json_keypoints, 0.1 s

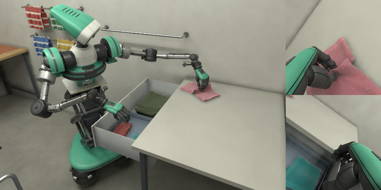R 538 8 237, 15 26 -95, 80 54 27, 60, tips 15 10 125, 21 84 126, 4 84 125, -12 85 121, -28 86 109. L 555 634 236, -2 0 -100, -100 7 2, 1, tips 12 -43 122, 21 -59 126, 4 -59 125, -13 -54 122, -27 -54 109. Base. Camera 1454 -457 976, -72 48 -50, 57 82 -4
{"right": {"points": [520.5, -24.2, 351.8, 506.3, -13.8, 226.7, 569.9, 29.0, 248.3], "thumb": [15.0, 9.5, 124.8], "index": [21.0, 84.3, 125.6], "middle": [4.1, 83.9, 125.2], "ring": [-12.2, 85.1, 121.3], "little": [-27.5, 86.4, 109.5]}, "left": {"points": [557.1, 634.5, 356.1, 544.8, 635.0, 236.3, 565.7, 633.5, 236.0], "thumb": [12.4, -43.3, 122.4], "index": [20.7, -58.9, 126.0], "middle": [3.5, -59.5, 125.5], "ring": [-13.0, -53.5, 121.7], "little": [-27.1, -54.2, 108.9]}, "base": [0.0, 0.0, 0.000]}

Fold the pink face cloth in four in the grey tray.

{"right": {"points": [520.6, -24.2, 351.5, 506.1, -14.0, 226.2, 570.0, 29.0, 247.9], "thumb": [15.2, 8.6, 124.7], "index": [21.0, 84.3, 125.3], "middle": [4.1, 84.0, 125.2], "ring": [-12.3, 84.9, 121.3], "little": [-27.6, 86.5, 109.5]}, "left": {"points": [558.1, 633.9, 376.6, 546.2, 634.3, 256.8, 566.1, 632.8, 256.5], "thumb": [17.4, -61.3, 115.4], "index": [19.7, -43.9, 121.0], "middle": [4.3, -51.1, 122.0], "ring": [-12.8, -52.4, 121.3], "little": [-27.1, -53.9, 108.9]}, "base": [0.0, -0.2, 0.000]}
